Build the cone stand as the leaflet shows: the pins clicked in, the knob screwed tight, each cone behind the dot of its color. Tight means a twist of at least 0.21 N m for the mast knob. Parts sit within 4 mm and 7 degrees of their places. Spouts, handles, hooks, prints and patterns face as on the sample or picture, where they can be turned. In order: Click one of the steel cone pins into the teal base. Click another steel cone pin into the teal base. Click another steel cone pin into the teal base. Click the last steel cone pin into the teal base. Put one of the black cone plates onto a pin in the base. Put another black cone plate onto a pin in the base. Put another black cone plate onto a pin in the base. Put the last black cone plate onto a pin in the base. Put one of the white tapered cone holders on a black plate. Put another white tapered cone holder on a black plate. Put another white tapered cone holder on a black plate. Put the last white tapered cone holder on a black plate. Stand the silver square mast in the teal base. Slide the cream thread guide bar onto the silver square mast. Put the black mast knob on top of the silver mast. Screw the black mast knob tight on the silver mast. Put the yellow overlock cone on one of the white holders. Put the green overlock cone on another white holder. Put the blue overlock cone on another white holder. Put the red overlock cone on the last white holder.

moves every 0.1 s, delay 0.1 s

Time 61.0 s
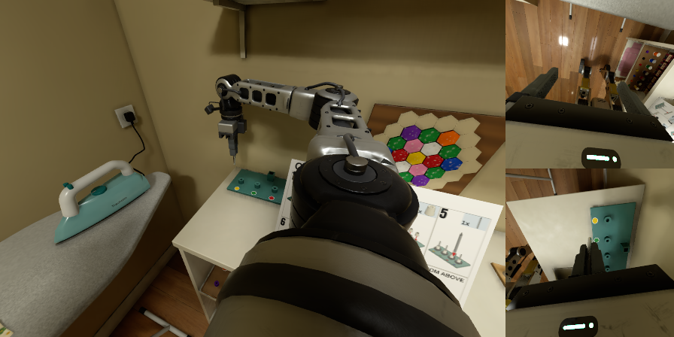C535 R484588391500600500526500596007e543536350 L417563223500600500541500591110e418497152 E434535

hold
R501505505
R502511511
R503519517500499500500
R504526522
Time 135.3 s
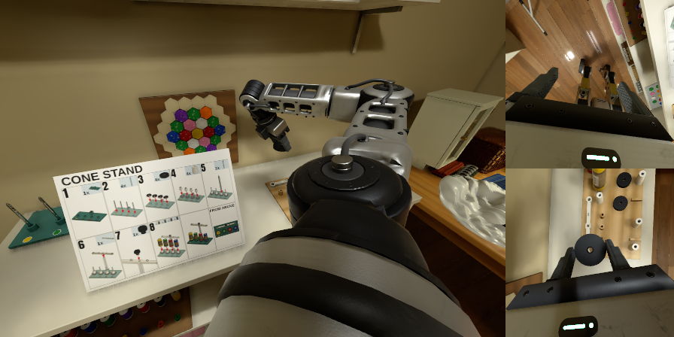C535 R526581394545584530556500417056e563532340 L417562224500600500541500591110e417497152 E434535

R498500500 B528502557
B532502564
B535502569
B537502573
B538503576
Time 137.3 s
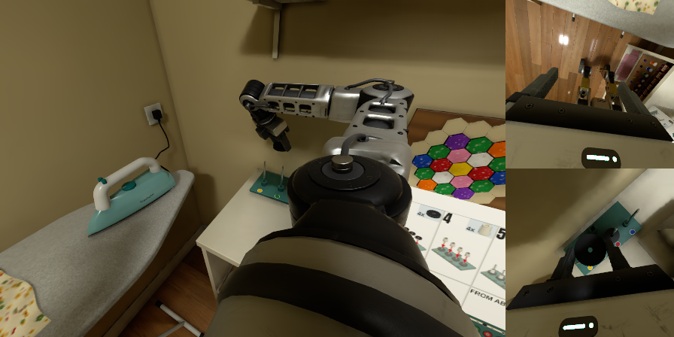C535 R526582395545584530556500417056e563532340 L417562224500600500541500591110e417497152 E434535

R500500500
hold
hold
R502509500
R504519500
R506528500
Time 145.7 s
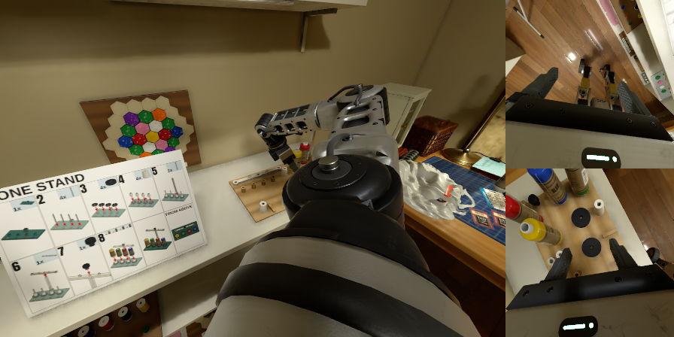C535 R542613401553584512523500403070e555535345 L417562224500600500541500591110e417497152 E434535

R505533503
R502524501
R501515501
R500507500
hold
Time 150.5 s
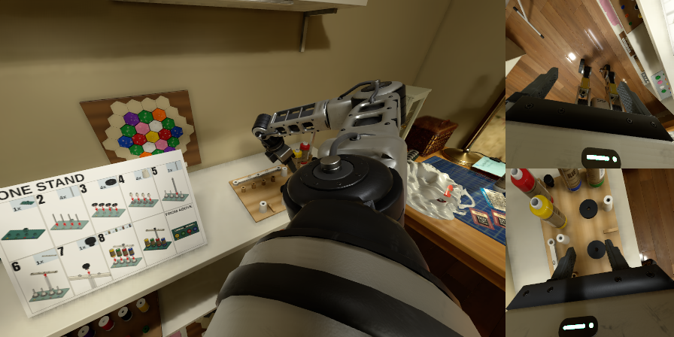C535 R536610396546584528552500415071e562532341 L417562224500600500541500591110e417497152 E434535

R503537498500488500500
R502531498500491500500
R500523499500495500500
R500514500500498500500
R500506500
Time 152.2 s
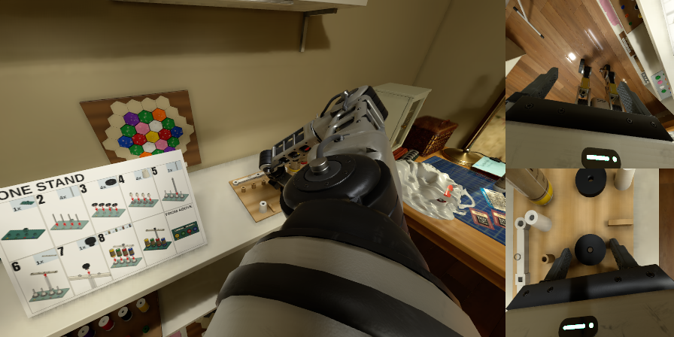C535 R537632396542584535564500423071e555536345 L417562224500600500541500591110e417497152 E434535

hold
R500500500500500500460
R500500500500500500460
R500500500500500500460
R499500500500500500490
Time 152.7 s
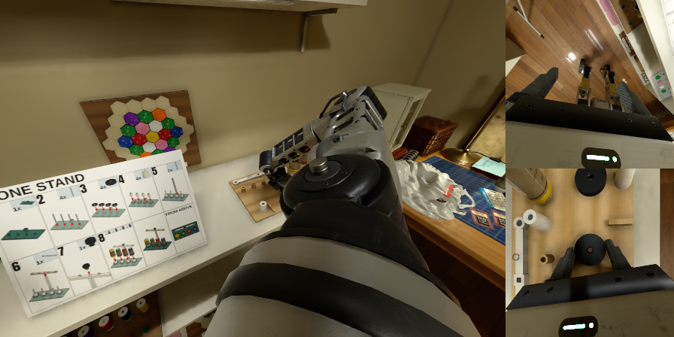C535 R537633395542584535564500423056e555536345 L417562224500600500541500591110e417497152 E434535

R499500500500500500490
R500500500500500500490
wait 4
R500492500
R500483500
R499472500500502500500
R498464501500504500500e516494491
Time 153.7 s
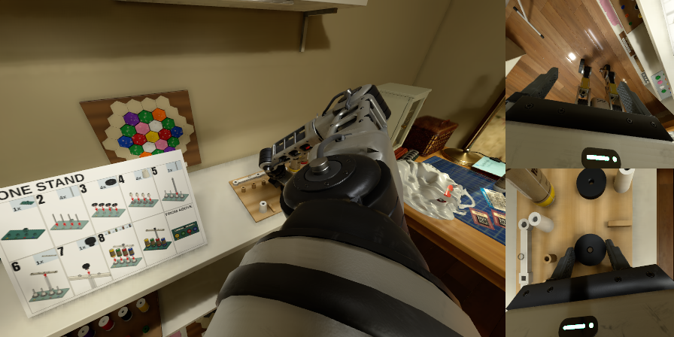C535 R537629395542584535564500423056e556534344 L417562224500600500541500591110e417497152 E434535

R498458501500508500500
R497457501500511500500
R496457501500512500500
R495459501500512500500
R496464501500511499500
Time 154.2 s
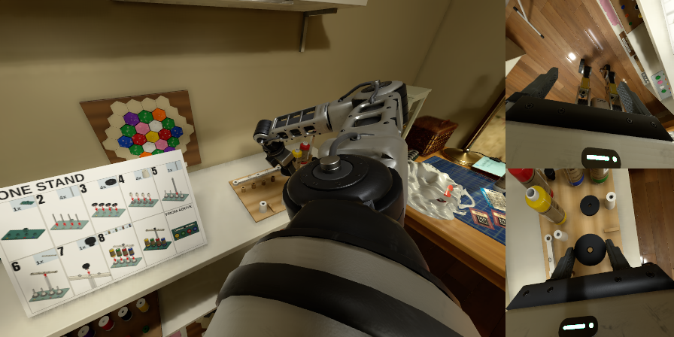C535 R535604396547584527549501413056e563531341 L417562224500600500541500591110e417497152 E434535

R497470501500510499500
R497478502500508500500
R498486501500505500500
R499494500
hold
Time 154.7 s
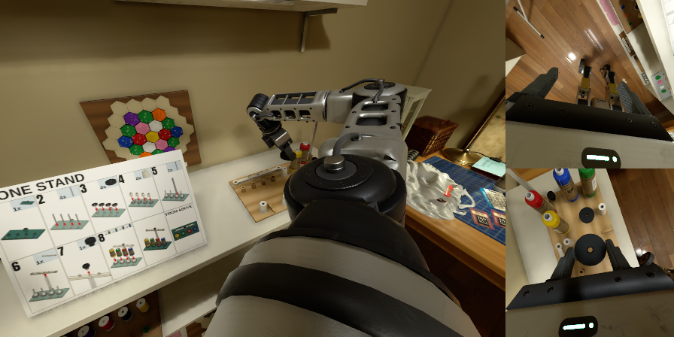C535 R533591396551584520536500407056e561532342 L417562224500600500541500591110e418497152 E434535

R500500500
hold
hold
B503500505
B507500513
B512500522
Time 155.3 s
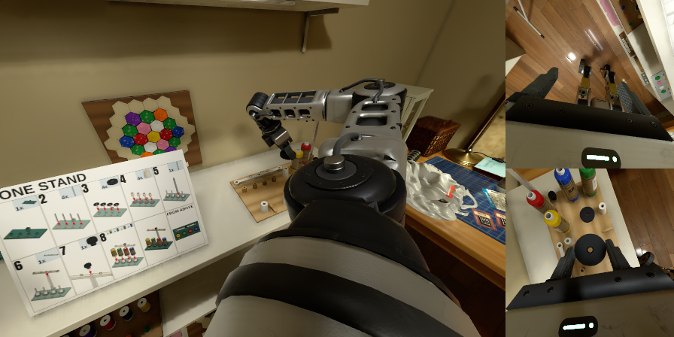C535 R533591396551584520536500407056e561532342 L417562224500600500541500591110e417497152 E434535

R498500500 B517501531
R498500500 B522501540
L499500499 B526501548
B530501555
R499500500 B533502561
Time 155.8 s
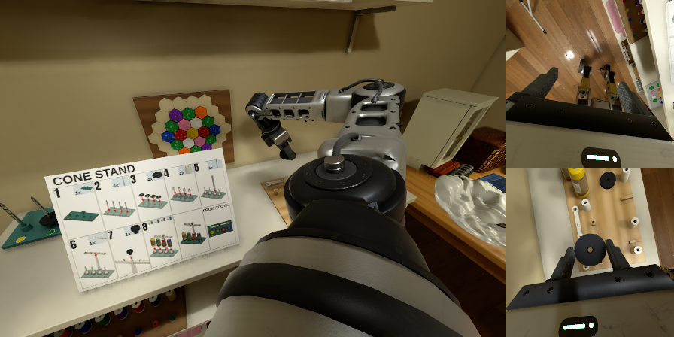C535 R533591396551584520536500407056e561532342 L417562223500600500541500591110e417497152 E434535

B536502566
R499499500 B539503571
B541503575
R499500500 B542503578
L500501499 B542503579
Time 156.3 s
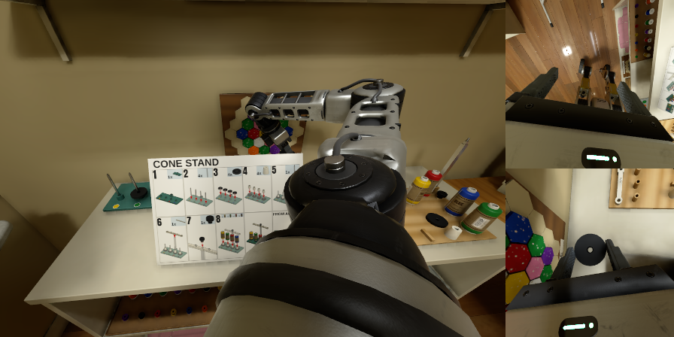C536 R533591396551584519536500407056e566532339 L417562223500600500541500591110e418497154 E434535

B543503579
L500500499 B543503578
B542503577
B540503574
B537503570
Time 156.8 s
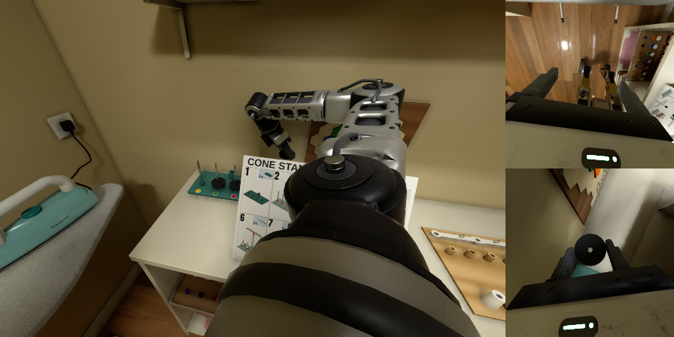C536 R533591396551584519536500407056e561532342 L418562223500600500541500591110e418497152 E434535

B535502565
B532502559
R501500500 B529501552
B525501545
B520501538
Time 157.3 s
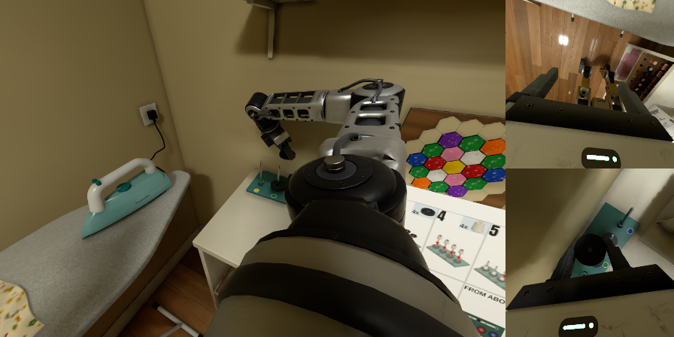C535 R533591396551584520536500407056e561532342 L418562223500600500541500591110e418497152 E434535

L501500501 B515501529
B511500520
R502500500 B506500511
R503500500
hold
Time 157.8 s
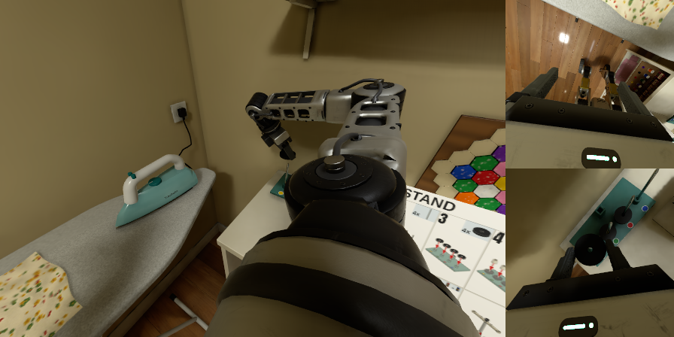C536 R533591396551584520536500407056e561532342 L418562224500600500541500591110e418497152 E434535

hold
hold
hold
hold
hold
R501508503
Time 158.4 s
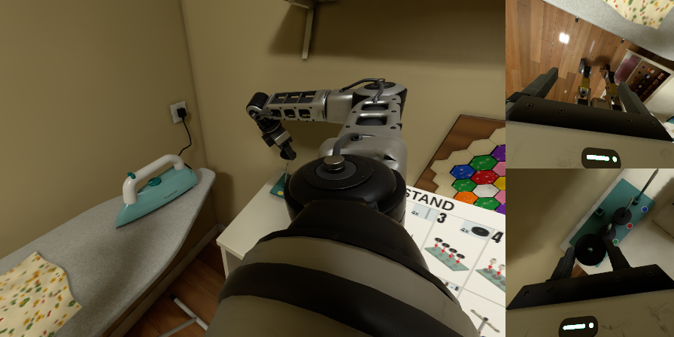C535 R533591396551584520536500407056e561532342 L418562224500600500541500591110e417497152 E434535

R502516506
R502518506
R501516503
R500514501
R500513500
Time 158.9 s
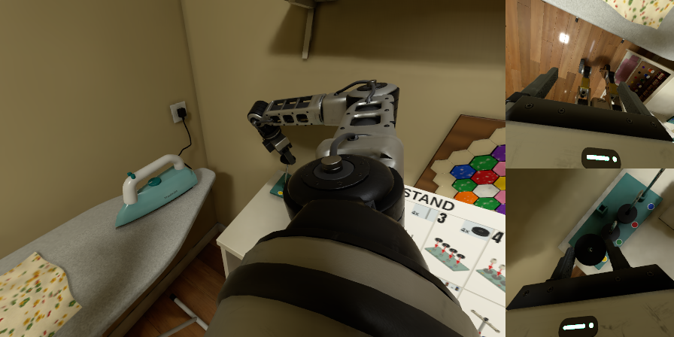C535 R534598398551584520536500407056e559533343 L418562224500600500541500591110e417497152 E434535

R500512500
R500513500
R500520500
R500528500
R500532500
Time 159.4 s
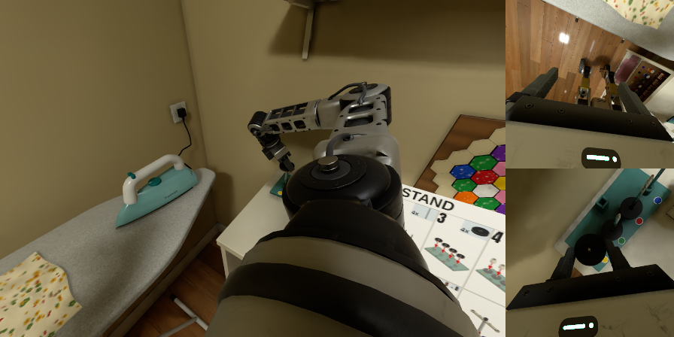C535 R534607399551584520536500407056e557534344 L418562224500600500541500591110e417497152 E434535

R500533500
R500529500
R499524500
R499517500
R499511500
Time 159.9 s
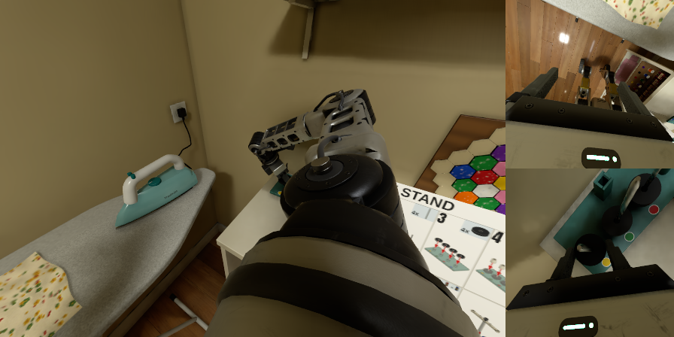C535 R534624399551584519536500407056e550538348 L418562224500600500541500591110e417497152 E434535

R499506500
hold
hold
hold
R499500500500500500513
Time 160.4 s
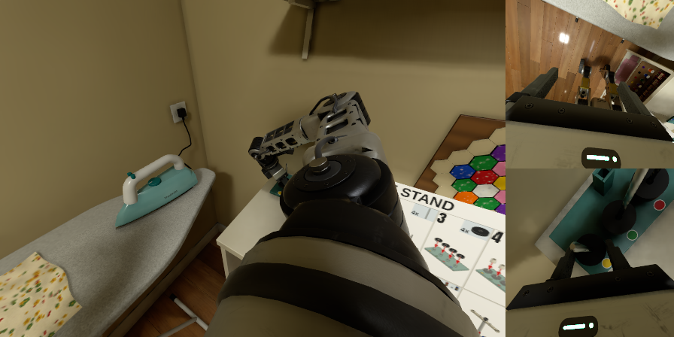C535 R534626399551584520536500407056e549538348 L418562224500600500541500591110e417497152 E434535

hold
hold
hold
R501495500
R500487500
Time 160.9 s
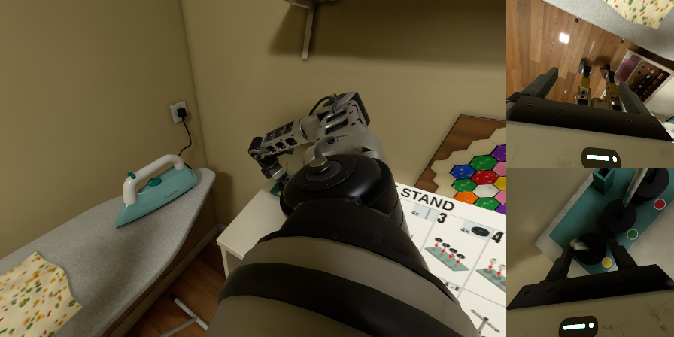C535 R534626398551584520536500407069e550538348 L418562224500600500541500591110e417497152 E434535

R499476500500498501500
R497466500500494501500
R496462500499489501503
R494465500499486501500
R493469500499484501500e519494489
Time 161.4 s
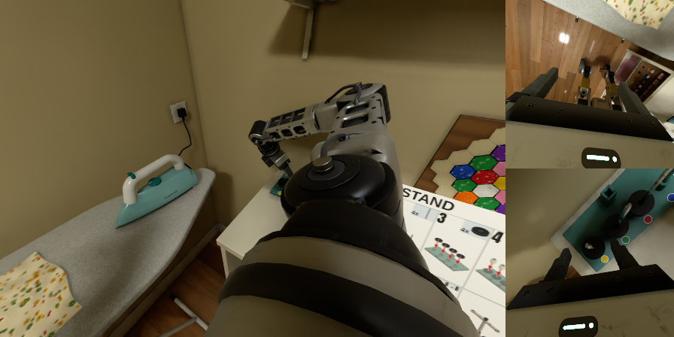C535 R532608399546585526549500413072e558532343 L418562224500600500541500591110e417497152 E434535

R493470501499483502500
R493470500499484502500
R493470499499484501500
R492472500498485501500
R493475500498486501500
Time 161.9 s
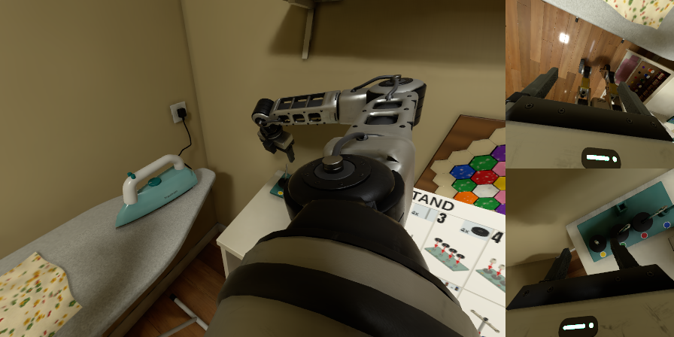C535 R528591399534587537574500433072e567529337 L418562224500600500541500591110e417497152 E434535

R495481499499489501500
R497487499499493501500
R498492500500496500500
R499497501500498500500
hold
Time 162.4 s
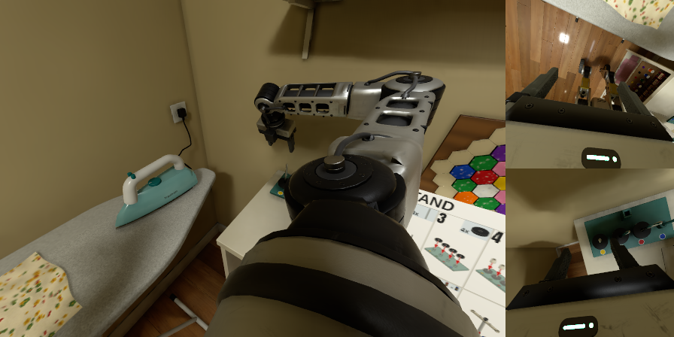C535 R526585398528587540582500443072e570528335 L418562224500600500541500591110e417497152 E434535

hold
hold
B499500498
B496500492
B492500484
B487500476
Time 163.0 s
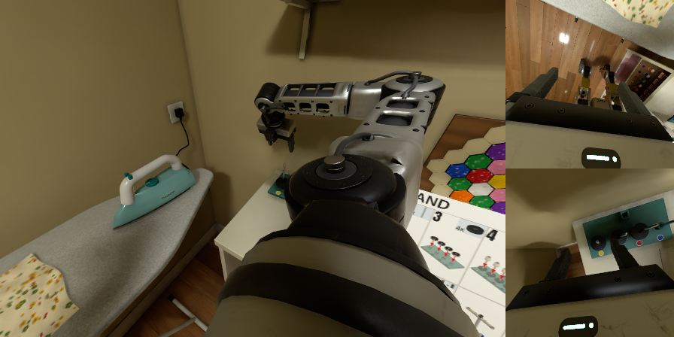C535 R526585398528587540582500443072e570528335 L418562224500600500541500591110e418497152 E434535

R502500500 B483501468
B479501460
B475501452
R501500500 L501500501 B472501446
B469502440
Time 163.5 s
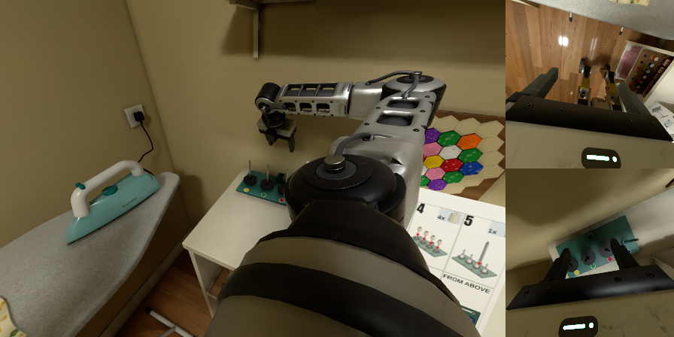C535 R527585398528587540582500443072e566528337 L418562224500600500541500591110e418497151 E434535

R501500499 B466502435
B464502431
B462502427
B460503423
L500500500 B459503421
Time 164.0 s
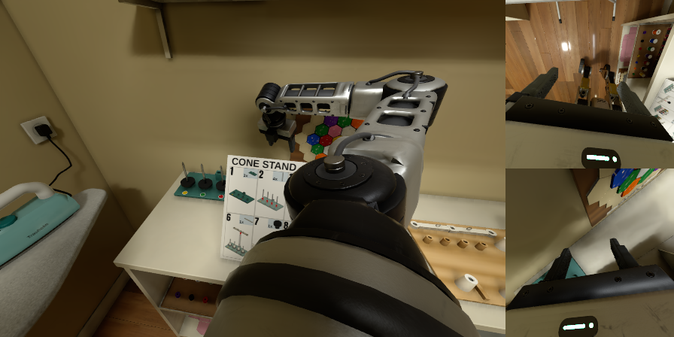C536 R527585398527588540582500443072e565528337 L418562224500600500541500591110e418497150 E434535

R501499499 B459503420
B459503420
B458503420
B459503422
B460503424
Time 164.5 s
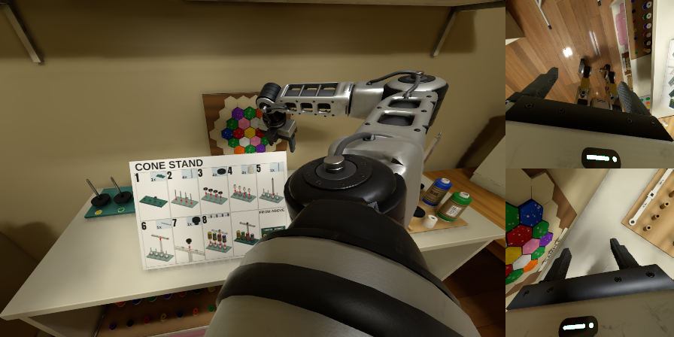C536 R527585398527588540582500443072e570528334 L418562224500600500541500591110e417497153 E434535

B462503427
B464503431
B467502435
R499500500 B470502441
B473501447
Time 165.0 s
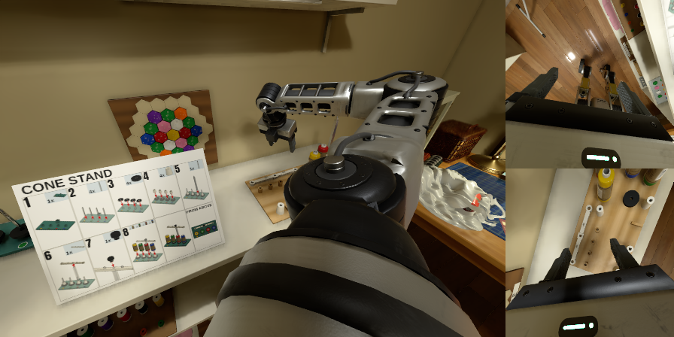C535 R527585398527588540582500443072e566528336 L418562224500600500541500591110e417497151 E434535

L499500499 B476501453
R499499500 B479501460
B483501468
R498500500 B488500477
B492500485
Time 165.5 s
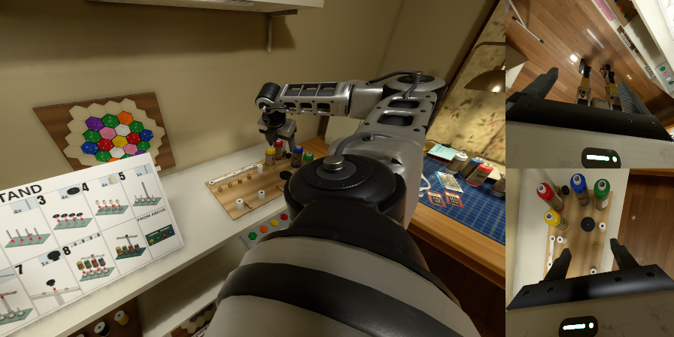C535 R526585398527588540582500443072e569528335 L418562224500600500541500591110e417497153 E434535

R498501501 L499500500 B496500493
R499500500
hold
hold
hold
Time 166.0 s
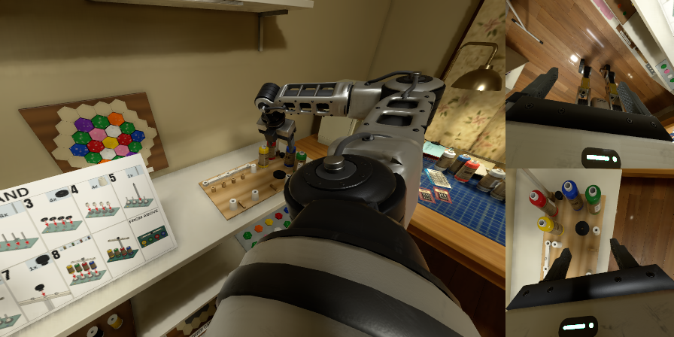C535 R526585398528588540582500443072e570528335 L418562224500600500541500591110e418497152 E434535

R501505504500497500500
R502512508499494500500
R503520513499491501500
R503527517499488501500
R504530520499486501500
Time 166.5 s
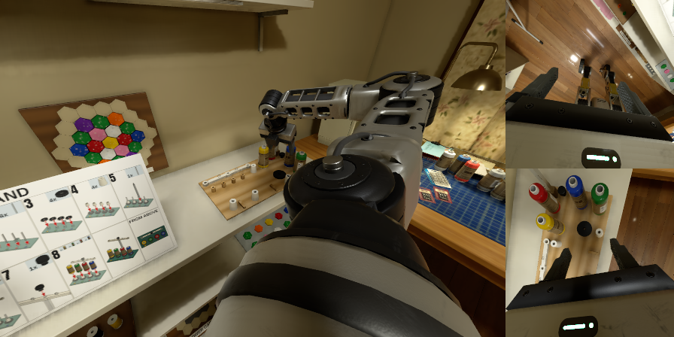C535 R527592403522588541588500452072e569528335 L418562224500600500541500591110e417497152 E434535

R504532521499485501500
R505532520498485500500
R504532520498485500500
R504532520499485501500
R504532520499485501500
